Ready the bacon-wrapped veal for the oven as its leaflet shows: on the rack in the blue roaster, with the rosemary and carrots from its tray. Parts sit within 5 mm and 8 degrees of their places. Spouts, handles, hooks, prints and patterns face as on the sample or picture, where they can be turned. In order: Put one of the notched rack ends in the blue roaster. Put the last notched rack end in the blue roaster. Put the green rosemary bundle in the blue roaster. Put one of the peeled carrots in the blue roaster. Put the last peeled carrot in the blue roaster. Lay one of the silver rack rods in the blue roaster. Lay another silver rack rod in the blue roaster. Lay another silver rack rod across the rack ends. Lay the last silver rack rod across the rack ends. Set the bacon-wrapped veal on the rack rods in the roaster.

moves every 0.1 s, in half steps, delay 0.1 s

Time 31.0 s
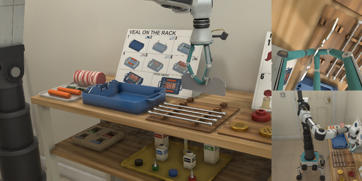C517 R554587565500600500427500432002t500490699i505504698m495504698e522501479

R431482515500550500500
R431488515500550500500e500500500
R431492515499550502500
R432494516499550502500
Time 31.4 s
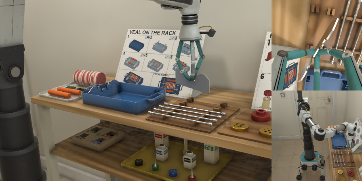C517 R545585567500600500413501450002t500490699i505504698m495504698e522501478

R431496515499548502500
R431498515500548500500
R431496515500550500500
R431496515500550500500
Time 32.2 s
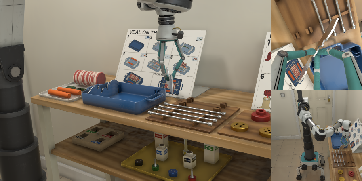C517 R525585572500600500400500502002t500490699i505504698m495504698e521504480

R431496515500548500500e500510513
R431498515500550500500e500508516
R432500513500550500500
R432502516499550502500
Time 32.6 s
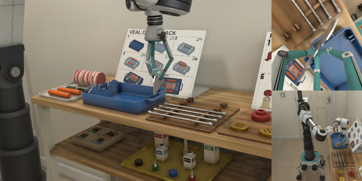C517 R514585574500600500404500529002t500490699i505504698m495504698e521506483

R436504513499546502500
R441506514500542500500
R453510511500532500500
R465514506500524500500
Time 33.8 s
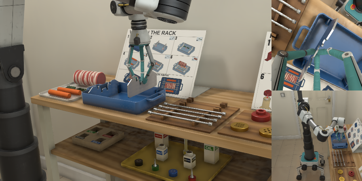C517 R500588577500600500421500561002t500490699i505504698m495504698e520511488

R497542505
R496548503496500498500
R496550500
R496550498
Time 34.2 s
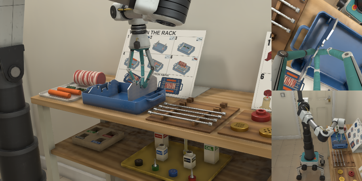C517 R500594578501600497421502561002t500490699i505504698m495504698e520513491

R498542499
R498534499
hold
hold
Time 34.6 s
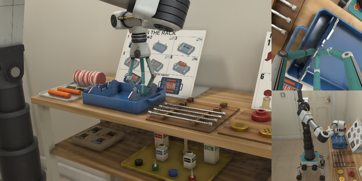C517 R500601578501600497421502561002t500490699i505504698m495504698e519516491

R497500501
hold
hold
hold
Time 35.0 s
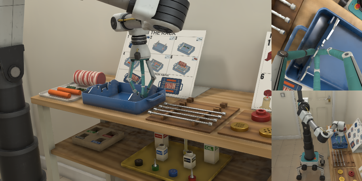C517 R500602578501600497421502561004t500489700i506504699m494504699e518517491

Rt500503499i498498499m503498499
Rt500500501i500500501m500500501
Rt500499500i501500500m499500500
Rt500498500i501501500m498501500
Rt500498499i502501499m498501499
Rt500498500i503501500m497501500
Rt500493500i508504500m492504500
Ri508504501m492504501
Ri506503501
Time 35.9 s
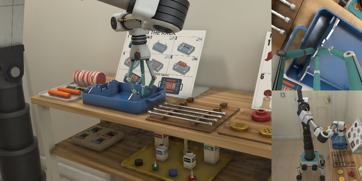C517 R500602578501600497421502561017t500483699i512507698m488507698e518517491

Rm497501501
R497488501i502501500
R497470501
R491444509500504500500t500494500i506503500m494503500
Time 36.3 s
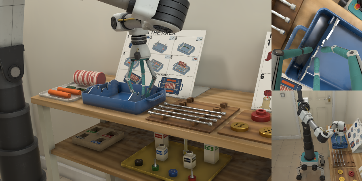C517 R500602578501600497421502561025t500481699i516510699m484509699e518517491

R478418520500512500500t500488500i510506500m490506500
R455414542500526500500t500488500i510506500m490506500
R428430566501542498500e499496579
R404454587501556498500m497502500
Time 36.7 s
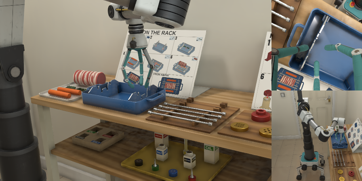C517 R497591581500600497426502567050t500468699i527516699m473515700e519514494

R390476600501566498500
R383490603501568498500
R382496605501570498500
R383498603501570498500
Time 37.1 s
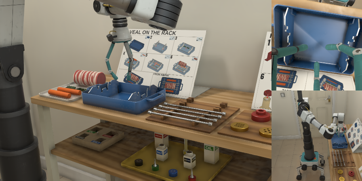C517 R480587597501600497453503588053t500467699i528516699m472516700e516518512

R382498605503572499500
R383498603503570499500
R383498603503570499500e424528616
R383496603503570499500e426506617
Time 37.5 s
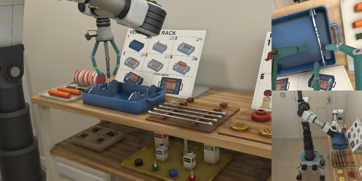C517 R462587613500600498490502599053t500467699i528516699m472516700e506524533

R382496605503570499500e424490616
R382498605504570497500e416490609
R383502603503570499500e404500603
R388510599503568499500e396510592
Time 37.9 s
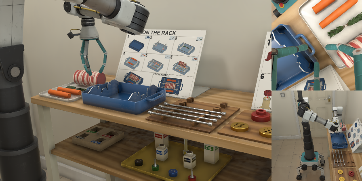C517 R444587630500600498528502596053t500467699i528516699m472516700e494525552

R394524591503564499500e392516578
R409542581503556499500e399520562
R428564563503544499500e412524541
R449572545503530499500
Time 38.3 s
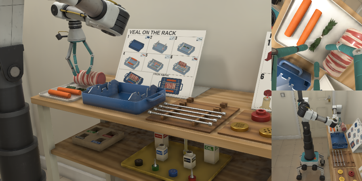C517 R429591644500600498558501581053t500467699i528516699m472516700e477526566

R469568524503518499500
R484548512
R494528503
hold
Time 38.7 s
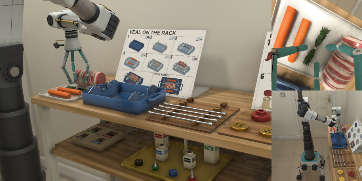C517 R424601649500600499567500575053t500467699i528516699m472516700e467530569

hold
hold
hold
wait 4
R501514498
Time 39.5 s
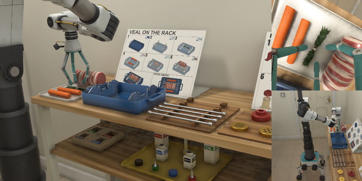C517 R424602649500600500567500575053t500467699i528516699m472516700e467531568

R501530498
R501542498
R499542497
R498530499
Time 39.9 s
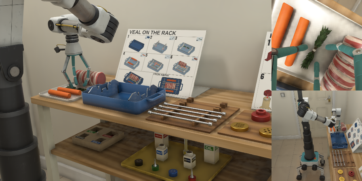C517 R424608649500600500567500575053t500467699i528516699m472516700e466533568

hold
R498504499
hold
hold
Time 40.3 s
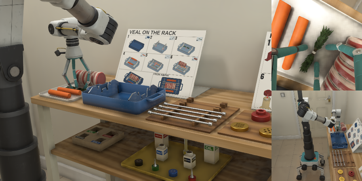C517 R424610649500600500567500575053t500467699i528516699m472516700e466534567

hold
Rt500504500i496498500m504498500
hold
Rt500504500i496498500m504498500
Rt500503500i496498499m504498499
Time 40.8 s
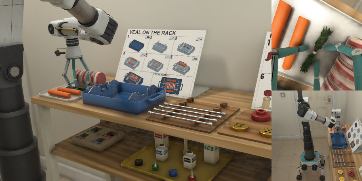C517 R424610649500600500567500575046t500470699i525515699m474515700e466534567

Rt500504500i495497499m506497499
Rt500501500i499499500m502499500
Rt500503499i496497499m504497499
hold
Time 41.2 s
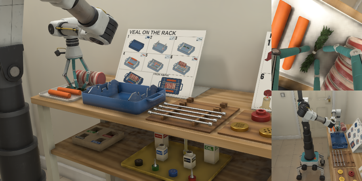C517 R424610649500600500567500575038t500473699i521513699m479513699e466534567

Rt500503499m504497499
Rt500503500i498498500
R498494499i498498500
R498488499
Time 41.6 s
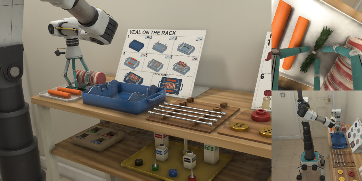C517 R424610649500600500567500575034t500474699i519512698m481512698e466534567

R498478499t500504500i497498500m502498500
R498464499
R501446498
R503424495e524472506
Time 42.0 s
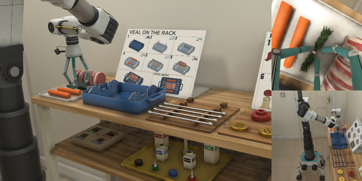C517 R424607649500600500567500574033t500474700i518512699m482511699e466533567

R519412478e543470496
R542408456500498500500e567474477
R567424434e587486451
R588446416
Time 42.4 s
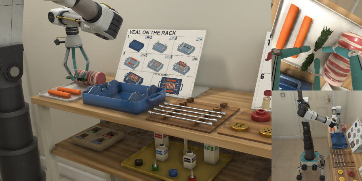C517 R426595646500600500567500575032t500474700i518512699m482512699e472529567

R598468405500496500500
R603484401
R603494401498496499500e600488402
R601498400497496501500e601470400
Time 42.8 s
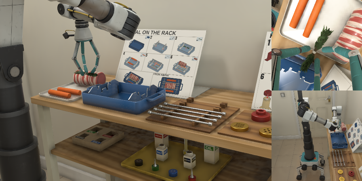C517 R443588631500600501565499576032t500474700i518512699m482512699e492530550

R601498400e597464395
R601498400497496501500
R601498400
R601498400498496499500
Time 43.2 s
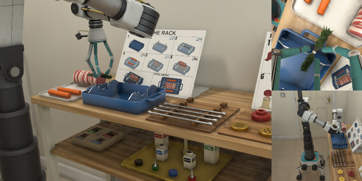C517 R458588617500600501564500577032t500474700i518512699m482512699e503526538

R597508404
R590524412498496499500
R573544428
R553562447
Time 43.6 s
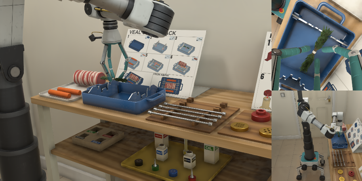C517 R474589602500600500562500578032t500474700i518512699m482512699e512524519

R531566467
R516558483
R504540493
R499522497
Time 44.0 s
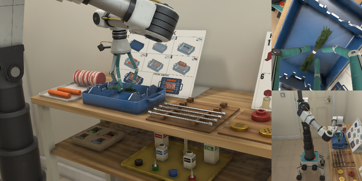C517 R481599595500600500562500579032t500474700i518512699m482512699e513526509

R498508499
hold
hold
R497508501e502496496
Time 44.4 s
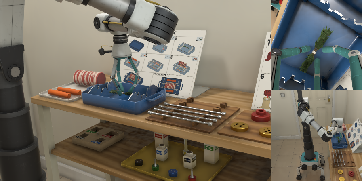C517 R481602594500600500562500579032t500474700i518512699m482512699e513527509

R497520501501498498500
R499530502
R497534501
R497530501
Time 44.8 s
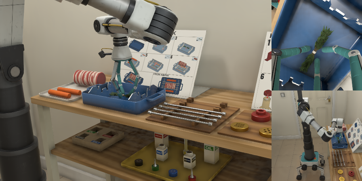C517 R482606595500600500561500579032t500474700i518512699m482512699e512528509

R497524501t500504499m502497499
Rt500502499i501499500m499499500
Rt500497499i506502500m494502500
Rt500494500i510504501m490504501
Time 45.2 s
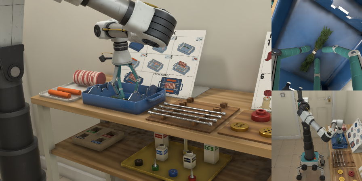C517 R482609595501600500561500579033t500474699i518512699m482512699e511529509

Rt500494501i510504501m491504501
Rt500496500i505503500
hold
hold
hold
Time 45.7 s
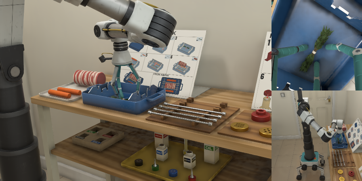C517 R482610595501600500561500579052t500467699i528517699m472516700e511529509

hold
R498480499
R498458499t500502500i498499500m503499499
R496424500t500504500i496497500m504498499
R489400503t500504500m503498500
R463392514i496497499m504497499
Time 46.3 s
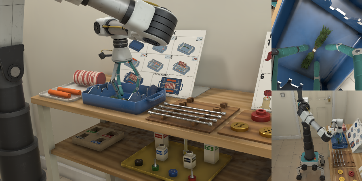C517 R482605595501600500561500579048t500469699i526515699m474515699e512528509

R431400527501502498500i499500500m501500500e504474552
R397426540503502499500t500503500i496498500m503498500
R376454549504502497500t500504499i496498499m504498499
R364478554505502496500t500500501i501501501m499501501
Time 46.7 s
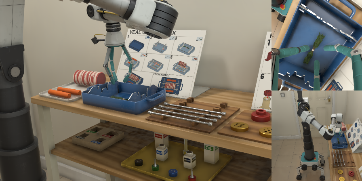C517 R474589598501600501561498579041t500473699i523513699m477513699e513524516

R359492556t500498501m497502501
R358496558505502496500e447508608
R359498556505502496500e445492611
R359498556506502497500e439490610
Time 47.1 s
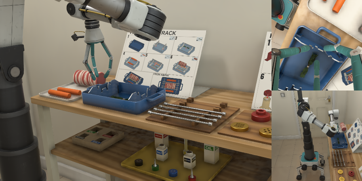C517 R453587607503600503562496578042t500473700i523514700m476514699e505528533

R359498556506502497500e425500605
R359500556506502497500
R361502557506500497500e413494599
R367516553506500497500e416484593
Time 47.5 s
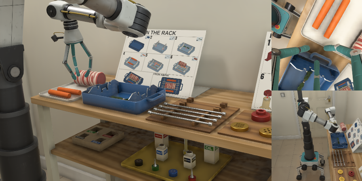C517 R431587616505600506563492577042t500473700i523514700m476514700e493527551

R380530551e416488580
R404552544504502497500e425506555
R428566536
R457568525
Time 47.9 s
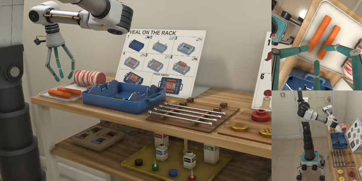C517 R412591625507599508563489577042t500473700i524514700m476514700e479525564

R476556515503500499500
R490536506
hold
R497506501
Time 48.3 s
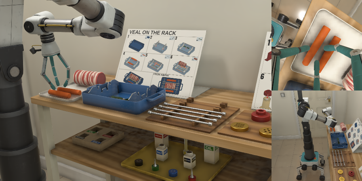C517 R407601628508599509563488576042t500473700i524514700m476514700e473529566

hold
hold
hold
R499514502
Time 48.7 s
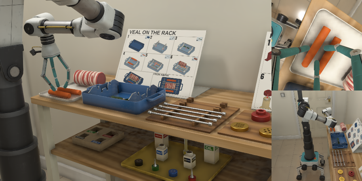C517 R406602628508599509563488576042t500473700i524514700m476514700e473530566

R499530502
R501542503
R501540503
R501528503
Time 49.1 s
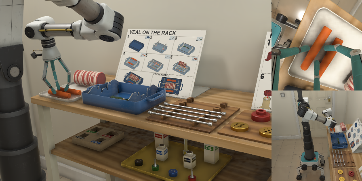C517 R407606629508599509563488576042t500473700i524514700m476514700e473531565

hold
hold
hold
hold
Rt500502499i498498499m502499499
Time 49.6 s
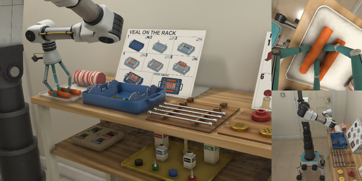C517 R407609629508599509563488576042t500473700i523514700m476514699e472533565

Rt500506499i493495498m506496499
Rt500502500i498499500m501499500
Rt500502500i497499500m502499500
Rt500503499i495497499m504498499
Rt500505499m505497499
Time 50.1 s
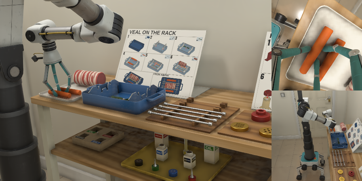C517 R407609629508599509563488576034t500476699i519512699m480512699e472533565

Ri495497499m505497499
Ri496497499
R496496500t500505499
R496490500
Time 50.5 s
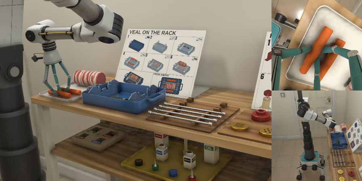C517 R407609629508599509563488576028t500477699i516511699m483511698e472533565

R496478498
R495462497
R499442493e514476508
R503422490e522466510
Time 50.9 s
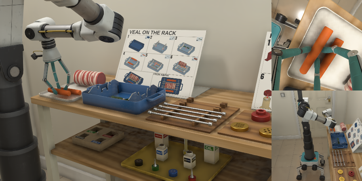C517 R407605629508599509563488576028t500478699i516511699m483511698e472532565

R526410482501500498500e541460499
R557410474504500497500e563462479
R594428464505500496500e584464457
R618452461505500496500e598470437
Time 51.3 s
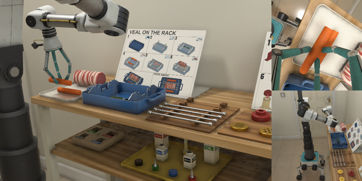C517 R412592626509599511563486576028t500478699i516511699m483511698e478527565

R633474460505500496500e601474422
R637488460506498494500
R637494460506498494500
R639496461506498494500
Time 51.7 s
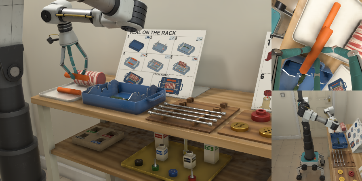C517 R433588620511598514562482576028t500478699i516511699m483511698e493522554

R638498463506498494500
R638498463506498494500e576472393
R638498463506498492500e570468390
R638498463506500492500e564466389
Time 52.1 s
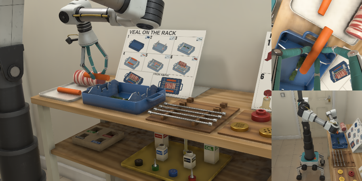C517 R458588614514597518561477576028t500478699i516511699m483511698e509518533

R636500462506500494500
R635504464506500494500
R623514466506498494500
R602530471
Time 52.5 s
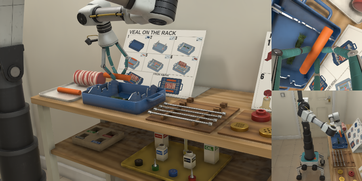C517 R478588609516596521560474576028t500478699i516511699m483511698e516515520

R572540480
R542542489502500496500
R519532494
R505518498
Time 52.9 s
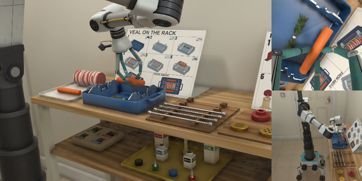C517 R490594606518596522559471576028t500478699i516511699m483511698e518515510

R500506500
hold
hold
hold
hold
